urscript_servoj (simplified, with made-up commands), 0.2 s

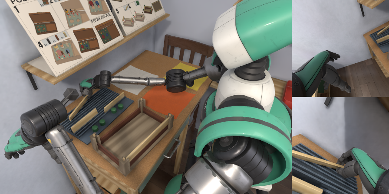R joints 53 9 -35 61 -5 -61 47, 718 -145 891, 24 -7 -97, 94 -25 25, 4, tips 13 36 125, 23 53 124, 5 57 125, -13 77 121, -27 79 110. L joints 48 41 -6 108 43 -106 17, 522 322 1111, 0 0 -100, -100 0 0, 96, tips 15 12 123, 21 -106 124, 4 -106 125, -13 -107 122, -28 -104 102. Torso joints 284. Base. Camera 146 525 1585, 25 -72 -65, -94 -33 0
right: servoj([0.9197, 0.1508, -0.6150, 1.0645, -0.0802, -1.0597, 0.8268])
right: rq_move(245)
right: set_thumb([0.013, 0.036, 0.125])
right: set_index([0.023, 0.053, 0.124])
right: set_middle([0.005, 0.057, 0.125])
right: set_ring([-0.013, 0.077, 0.121])
right: set_little([-0.027, 0.079, 0.110])
left: servoj([0.8351, 0.7114, -0.0994, 1.8903, 0.7511, -1.8468, 0.2896])
left: rq_move(0)
left: set_thumb([0.015, 0.012, 0.123])
left: set_index([0.021, -0.106, 0.124])
left: set_middle([0.004, -0.106, 0.125])
left: set_ring([-0.013, -0.107, 0.122])
left: set_little([-0.028, -0.104, 0.102])
set_torso([0.284])
set_base([0.000, 0.000, 0.0000])

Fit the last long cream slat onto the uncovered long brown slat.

right: servoj([0.9136, 0.1538, -0.6141, 1.0852, -0.0789, -1.0763, 0.8245])
right: rq_move(255)
right: set_thumb([0.020, 0.056, 0.119])
right: set_index([0.020, 0.040, 0.119])
right: set_middle([0.005, 0.052, 0.123])
set_base([0.000, 0.000, 0.0004])
